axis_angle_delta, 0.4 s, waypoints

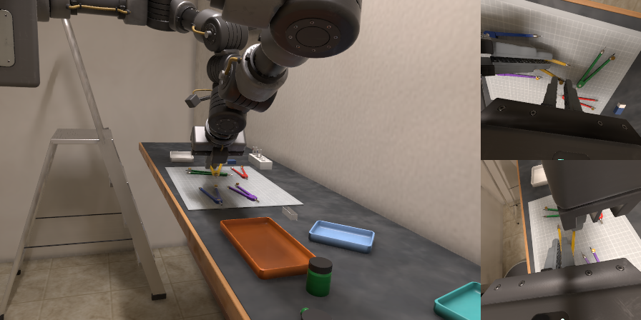R 487 -8 60, 21 72 -67, 96 -27 0, 5. L 531 23 68, 0 0 -100, 22 98 0, 14. Base. Camera 105 -786 257, 50 84 -21, 87 -50 6

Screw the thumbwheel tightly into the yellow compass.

right position: 0.0 0.0 0.0; gripper: 0.0
left position: 0.0 0.0 0.0; rotation: -0.01 0.03 -1.00 0.3; gripper: 0.0
base: 0.0 0.0 0.0
